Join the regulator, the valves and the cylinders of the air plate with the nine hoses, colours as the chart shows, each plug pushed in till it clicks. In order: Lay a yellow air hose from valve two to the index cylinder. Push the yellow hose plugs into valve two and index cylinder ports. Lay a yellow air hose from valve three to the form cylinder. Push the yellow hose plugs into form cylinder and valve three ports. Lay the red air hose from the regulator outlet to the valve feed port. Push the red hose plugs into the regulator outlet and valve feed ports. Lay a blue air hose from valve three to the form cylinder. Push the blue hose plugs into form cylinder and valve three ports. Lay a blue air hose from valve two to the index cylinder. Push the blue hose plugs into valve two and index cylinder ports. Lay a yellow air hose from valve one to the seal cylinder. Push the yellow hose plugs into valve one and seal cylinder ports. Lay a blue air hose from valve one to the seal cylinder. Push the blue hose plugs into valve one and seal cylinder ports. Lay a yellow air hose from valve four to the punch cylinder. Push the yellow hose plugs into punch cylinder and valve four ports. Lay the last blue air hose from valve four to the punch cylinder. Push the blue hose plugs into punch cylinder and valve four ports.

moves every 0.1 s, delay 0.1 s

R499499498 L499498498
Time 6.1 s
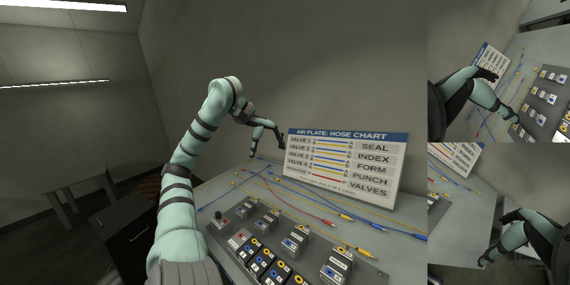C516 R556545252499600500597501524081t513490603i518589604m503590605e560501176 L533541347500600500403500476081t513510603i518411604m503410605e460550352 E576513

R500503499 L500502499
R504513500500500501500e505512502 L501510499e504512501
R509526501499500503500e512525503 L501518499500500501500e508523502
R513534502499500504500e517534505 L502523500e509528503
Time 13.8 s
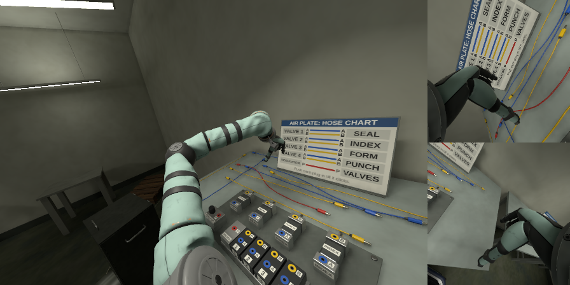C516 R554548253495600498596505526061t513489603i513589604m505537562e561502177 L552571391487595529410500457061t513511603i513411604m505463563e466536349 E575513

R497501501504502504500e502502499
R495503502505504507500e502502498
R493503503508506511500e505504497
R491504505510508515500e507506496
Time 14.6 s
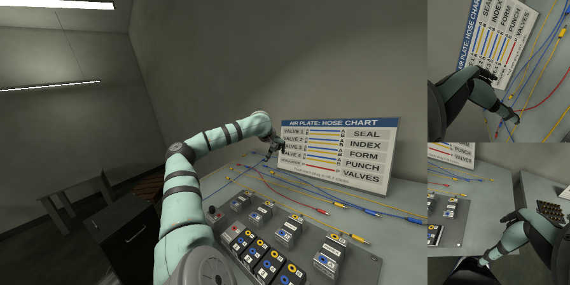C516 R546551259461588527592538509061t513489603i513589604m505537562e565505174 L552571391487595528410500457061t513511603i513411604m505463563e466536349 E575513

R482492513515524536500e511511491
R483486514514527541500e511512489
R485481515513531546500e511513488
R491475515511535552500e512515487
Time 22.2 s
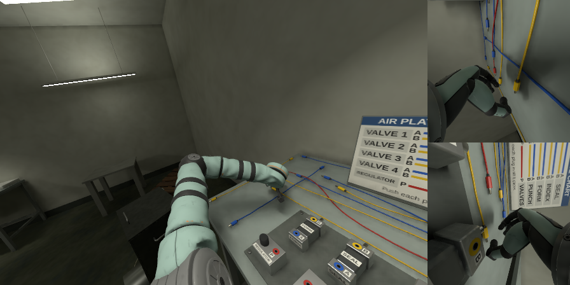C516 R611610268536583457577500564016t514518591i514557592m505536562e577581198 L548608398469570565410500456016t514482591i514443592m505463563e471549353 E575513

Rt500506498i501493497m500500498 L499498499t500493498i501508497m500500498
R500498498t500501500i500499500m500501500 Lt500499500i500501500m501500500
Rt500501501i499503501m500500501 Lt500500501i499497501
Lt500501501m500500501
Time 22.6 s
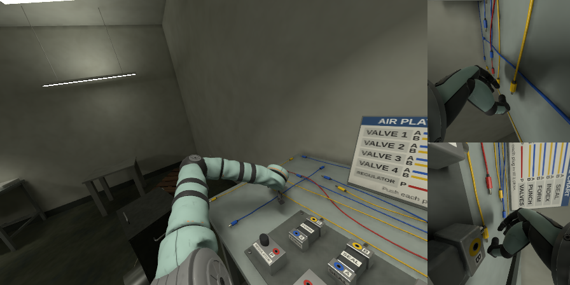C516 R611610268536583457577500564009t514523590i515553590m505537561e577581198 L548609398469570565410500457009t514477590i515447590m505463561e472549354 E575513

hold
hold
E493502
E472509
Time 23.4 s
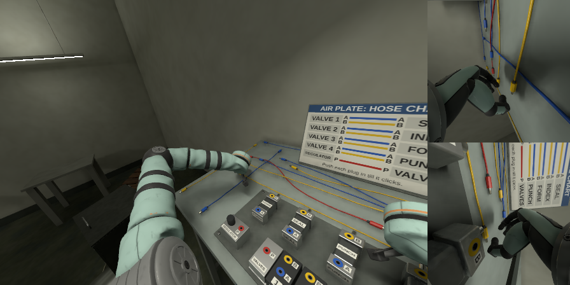C524 R596606297546583468557500582012t514522591i514557592m505536563e583578220 L500606404453570554425500434012t514478591i514443592m505463562e438546341 E559517

E355545
E360543
E377538
E405529
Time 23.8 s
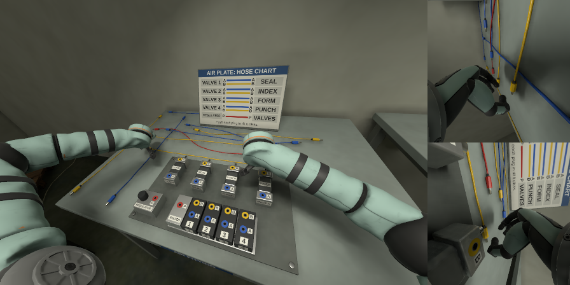C540 R538599340556583500499500600012t514522591i514557592m505536563e571571269 L398599373430570517477500403012t514478591i514443592m505463562e384539286 E524528

E440519
hold
hold
hold
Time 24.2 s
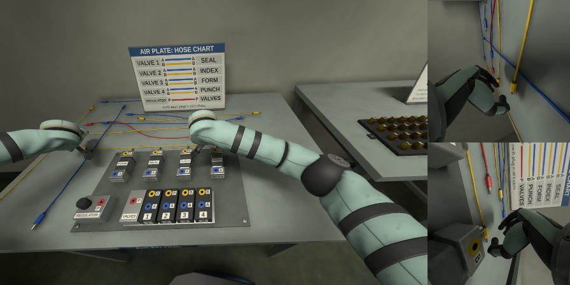C546 R507597346554583515473500596012t514522591i514557592m505536563e557568287 L363596342428570498503500400012t514478591i514443592m505463562e372537254 E509533

hold
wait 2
R501503498497500499500 L503502498
R501508499493499498500 L504507498500501500500
R502510499492499498500 L504510498
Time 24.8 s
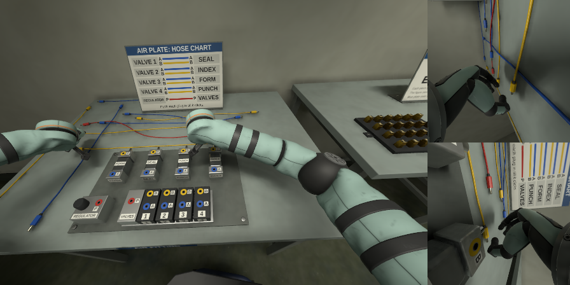C547 R506598346554583514473502596012t514522591i514557592m505536563e556568287 L363597341428570498503500400012t514478591i514443592m505463562e372537254 E509533

R502511498493500498500 L503511498
R501510498496500499500 L502510498
R500506499 L501507499
R500502502 L501504499
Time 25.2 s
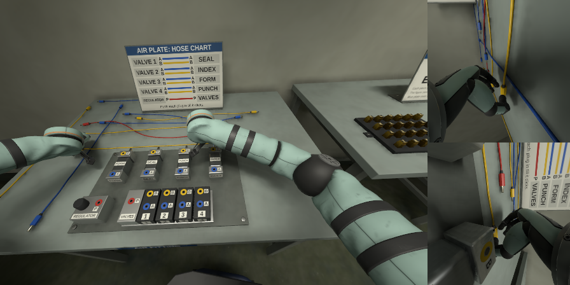C547 R507603346557582506472512595012t514522591i514557592m505536563e554569287 L364602341428570498502500400012t514478591i514443592m505463562e372540254 E509533

R500500505 L501502499
R499499507502500501500 L501500499
R498499506505500502500
R499500502507500502500
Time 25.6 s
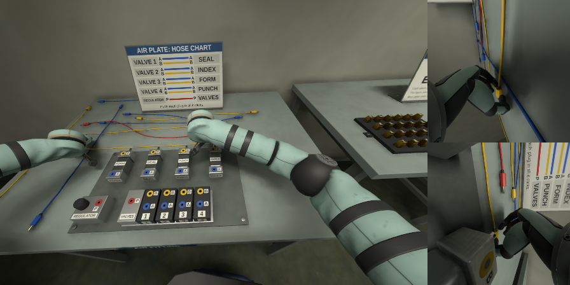C547 R506604348556582507472511595012t514522591i514557592m505536563e553569287 L364604341428570498502500400012t514478591i514443592m505463562e371541255 E509533

R500501499509500503500
Lt501500500
R501499499502500501500
R501499499501500500500
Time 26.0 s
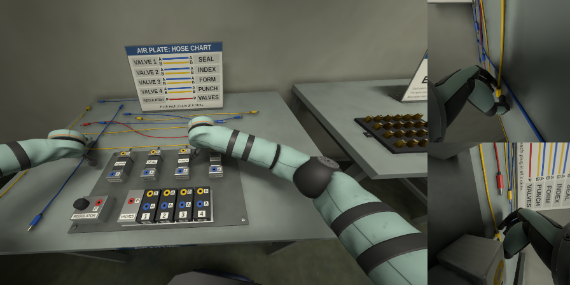C547 R505605349553583515472501596012t514522591i514557592m505536563e555571286 L364604341428570498502500400012t514478591i514443592m505463562e371541255 E509533

hold
Rt501503500i500497500 Lt500497500i500503500
Rt501505500i501495500 Lt500495500i500505500
hold
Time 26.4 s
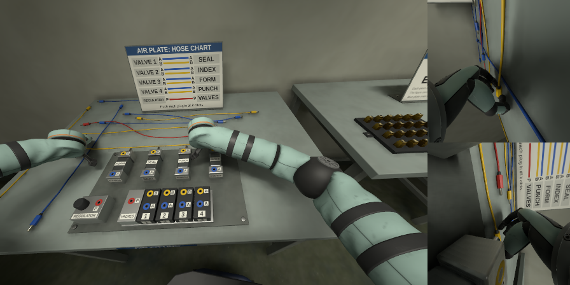C547 R505605350554583516472500596011t514523591i514557592m505536563e555571286 L364604341428570498502500400011t514477590i514443592m505463562e371541255 E509533

Ri501495500 Li501505500
Ri500495500 Li501505500
Rt500501500i500495500 Li501505500
Rt500499499i500498499 Li500501500
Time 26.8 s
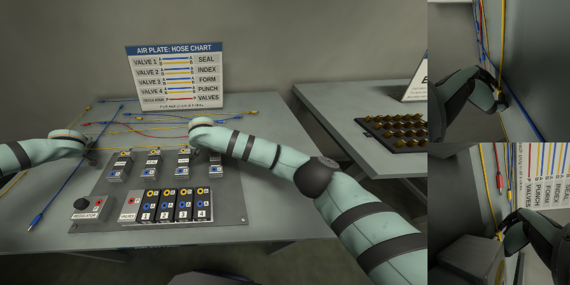C547 R505605350554583516472500596004t514527591i515551592m505536563e555571286 L364604341428570498502500400004t514473591i515449592m505463562e371541255 E509533

Rt501505497i501494497m500500498 Lt501497498i501504497m500500499
Rt501510494i502490494m500500497 Lt501492496i501509495m500500497
Rt501508496i501493496 Lt502490495i502510494
Rt501506498i501495498m500500497 Lt501495497i501506497m500500497
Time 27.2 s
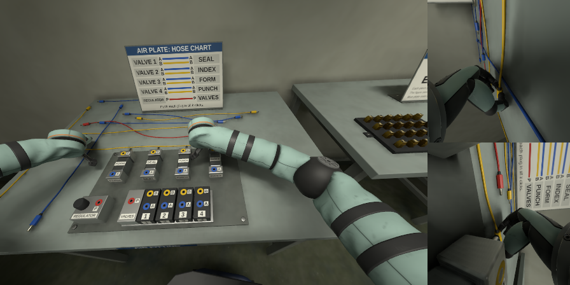C547 R505605350554583516472500596002t514527590i515548591m505536561e555571286 L364604341428570498502500400003t515472590i515451591m505463561e371541255 E509533

Lt501496498i501504498m500500497
Rm500500497
Lt500495498i501506498m500500497
hold
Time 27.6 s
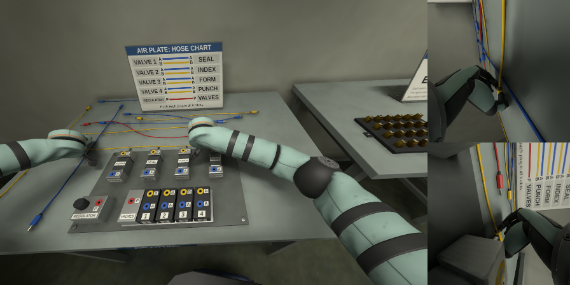C547 R505605350554583516472500596002t515528590i516549591m505537558e555571286 L364604341428570498502500400003t515473590i516451591m505463557e371541255 E509533

R501496499m500500497 L501496499
R501487499 L500487498t501494498m500500498
R501476499e500487504 L501474498500500499500
R502466500501501503500e501483504 L506463498499501496500
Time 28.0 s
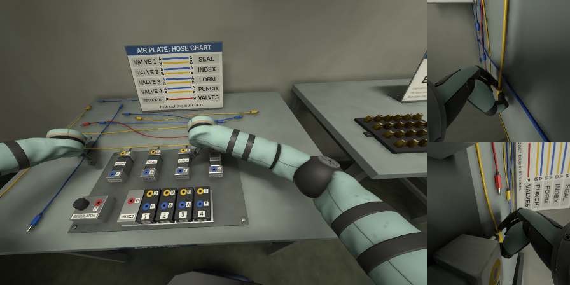C547 R505603350554583516472500596002t515528590i516549591m505537555e555570286 L364602341428570498502500400003t515473590i516451592m505463555e372540254 E509533

R503460501502503507500m500501499e502483504 L511457498498502493500m500499499
R503458503503505511500 L516454498497503488500i501507496m500499499
R503461505504507514500 L520456497496504484500
R503462507504507515500 L521456497495504483500t501492497i502508496
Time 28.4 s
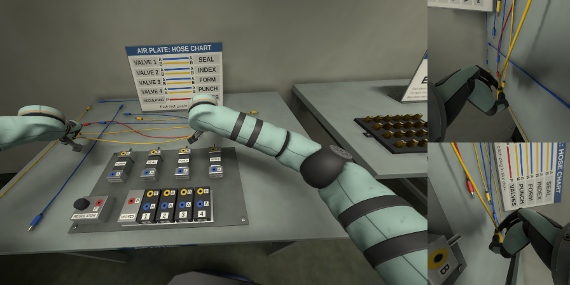C547 R506587351546587516476495597003t515528590i516549591m505537553e557563288 L368586341436577498499497400003t515473590i515451592m505463553e373529250 E509533

R504463507504507515500 L521456497495504483500t501490495i502509495
R503464506505507515500 L521457497496505482500t501489495i502510494
R503464505505507515500 L521457497496505482500t501488494i501512493
R504463505504507515500 L521457497495504483500t502487493i501513492
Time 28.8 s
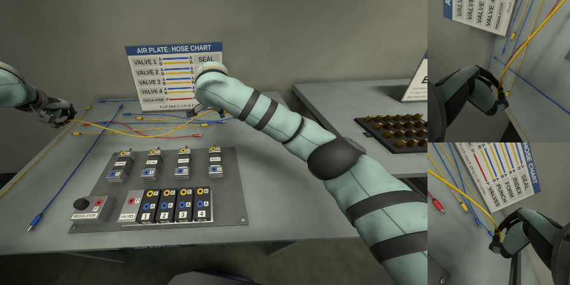C547 R506572354526595517489485598003t515528590i516549591m505538553e559558289 L378568340458591496491491401003t515472590i517452592m505462553e374523247 E509533

R504463506504507515500 L521458497495504483500
R504465506505507514500 L520461498495504484500
R503465505505507514500 L518464498496504485500
R503466505504507514500e502484500 L515472498497503488500
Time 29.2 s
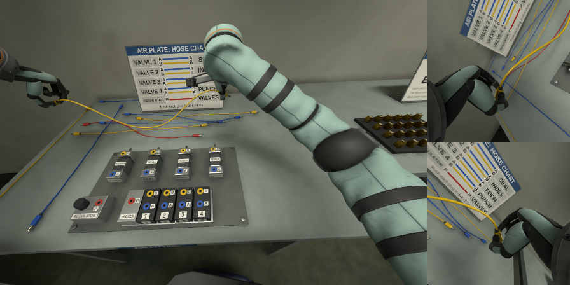C547 R507557358507597522504478597003t515528590i516549591m505538553e560552290 L387550339482598491482488402002t515472590i515452592m505462553e374527252 E509533

R503469504504506513500 L511479497498502492500
R503476503503505510500 L506488497t501489495i502511494
R502482501502503507500 Lt500493497i501507496m500500499
R501490500502502504500 Lt500495498i500505497
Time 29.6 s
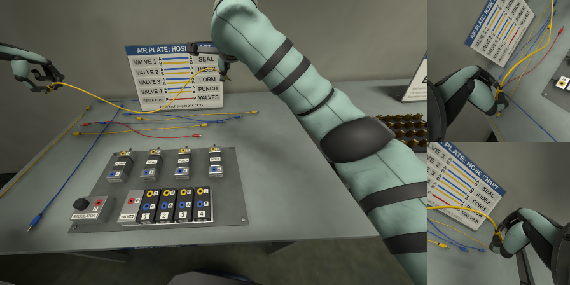C547 R507544360491596527518475595003t515528590i516549591m505538553e560546290 L392542338494599488477487404002t515472590i516452592m505462553e375529258 E509533

R501496499 Lt501495498
L501498499
hold
hold
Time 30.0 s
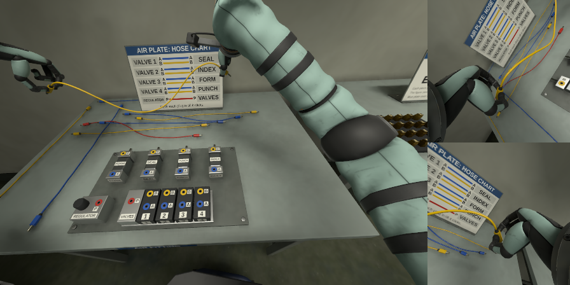C547 R507542361488595529520474594003t515528590i516549591m505538553e560545290 L392542338494599488477487404003t515472590i515452592m505462552e375529258 E509533

hold
hold
hold
hold
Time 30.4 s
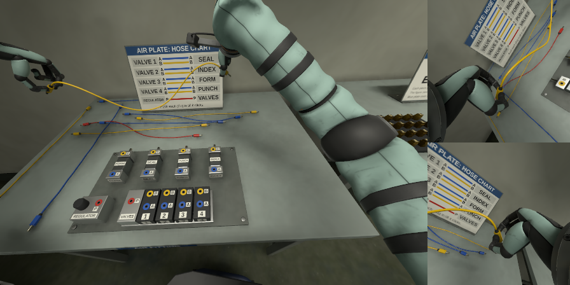C547 R507542361488595529520474594003t515528590i516549591m505538553e560545290 L392542338494599488477487404003t515472590i515452592m505462552e375529258 E509533

hold
B499500501
B492497507
B481491517
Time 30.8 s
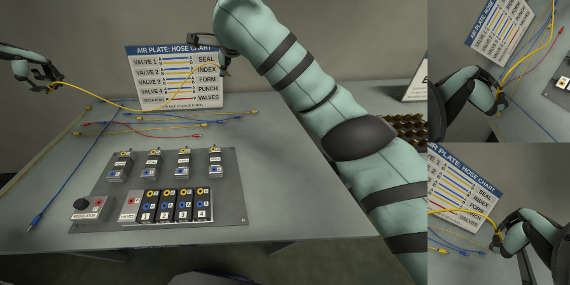C547 R507542361488595529520474594003t515528590i516549591m505538553e560545290 L392542338494599488477487404003t515472590i515452592m505462552e375529258 E509533

B469486527
B458481535
B450477542
L501498496500500499500 B446475547
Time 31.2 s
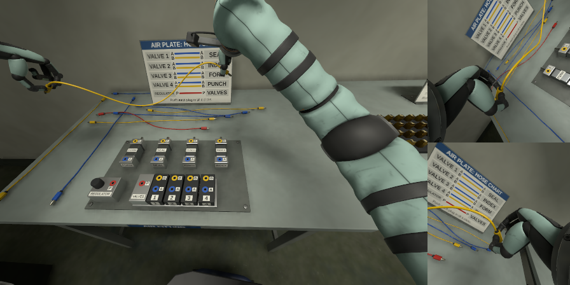C547 R507542360488595528520474595003t515528590i516549591m505538553e561545288 L392541337494599488477487404003t515472590i515452592m505462552e375528255 E509533

B446474548
B448475546
B453477542
B460481535
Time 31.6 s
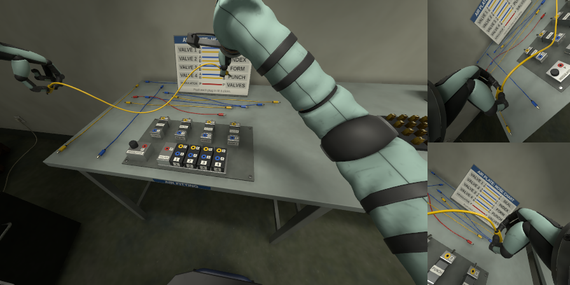C546 R507542361488595529520474594003t515528590i516549591m505538553e561546290 L392542339495599488477487404003t515472590i515452592m505462552e376530259 E509533

B470487526
B483493515
hold
hold
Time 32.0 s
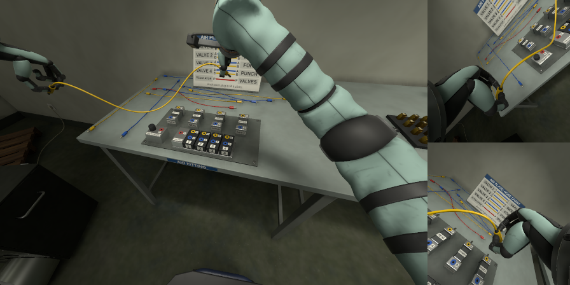C546 R507541362488595529520474594003t515528590i516549591m505538553e560546292 L392541339495599489477488403003t515472590i515452592m505462552e375530262 E509533

hold
hold
hold
hold
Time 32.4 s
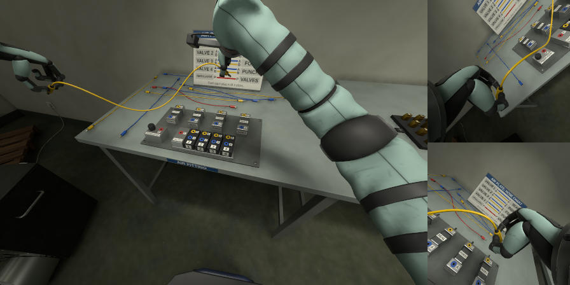C547 R507542361488595528520474595003t515528590i516549591m505538553e560545289 L392542338495599488477487404003t515472590i515452592m505462552e375529257 E509533

L501498498
hold
hold
hold
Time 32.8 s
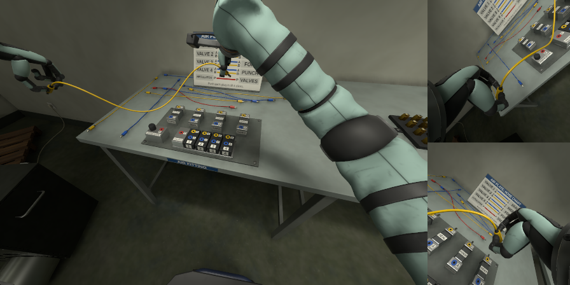C547 R507542361488595529520474594003t515528590i516549591m505538553e560546290 L392542339495599488477487404003t515472590i515452592m505462552e375530259 E509533

hold
hold
hold
hold
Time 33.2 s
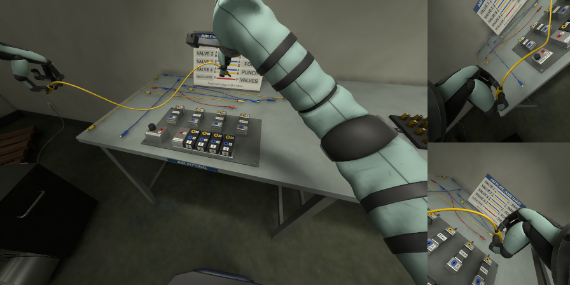C547 R507542361488595529520474594003t515528590i516549591m505538553e560545290 L392542338495599488477487404003t515472590i515452592m505462552e375530258 E509533

R505501501501502504500 L513500500501498496500
R509503503502504508500 L527502502502496492500
R513505505503505511500 L538504503502494489500i502507496m500500501
R516506507504507513500 L546505504502493487500t501493497i502508495
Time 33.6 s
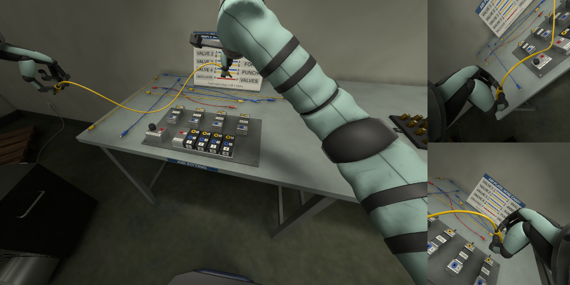C547 R508543362483594530524474593003t515528590i516549591m505538553e562547290 L398542339501599489479490403003t515472590i515452592m505462552e375530258 E509533

R517507508505508514500 L550505504503492485500t501491496i502509494
R516508509505508515500 L552506505504492484500t501490496i501510494
R516508509505508516500 L552506505504492484500t502489495i501512493
R517508508505508516500 L552506504503492483500t502488494i501513492
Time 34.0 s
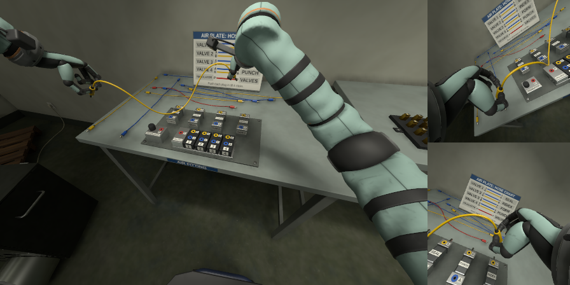C547 R514546366468586539540475588003t515528590i516549591m505538553e568555289 L419546342522597495489497401002t514472590i517452591m505462553e375532260 E509533

R517508508505508515500 L553507504503492483500
R516508509505508515500 L553507505503492484500
R516508509505508515500 L553507505503492484500i503512492
R516509509505508515500 L553507504504492484500
